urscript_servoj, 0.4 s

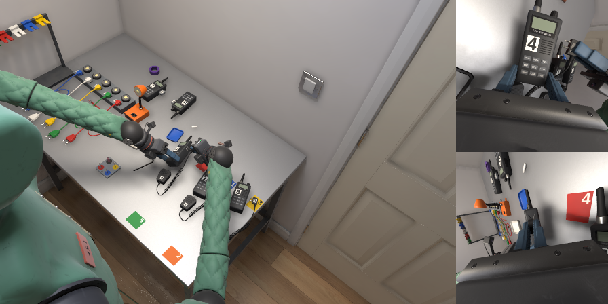R joints 26 -1 -48 82 -127 60 29, 679 329 100, 3 78 -62, 24 -61 -75, 9. L joints 10 69 -51 113 -134 22 -103, 593 367 60, 53 -44 -73, 29 -71 64, 58. Torso joints 890. Base. Camera 163 -359 1256, 43 42 -80, 77 -63 9
servoj([0.4487, -0.0213, -0.8361, 1.4265, -2.2197, 1.0518, 0.5049]) # right
rq_move(235) # right
servoj([0.1772, 1.2018, -0.8887, 1.9702, -2.3462, 0.3861, -1.8036]) # left
rq_move(122) # left
set_torso([0.890])
set_base([0.000, 0.000, 0.0000])

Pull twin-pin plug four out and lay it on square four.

servoj([0.4752, -0.0115, -0.8609, 1.4242, -2.2828, 1.0830, 0.5396]) # right
rq_move(255) # right
servoj([0.1799, 1.1903, -0.8801, 1.9802, -2.3874, 0.4561, -1.7838]) # left
rq_move(147) # left
set_base([0.000, 0.000, 0.0001])
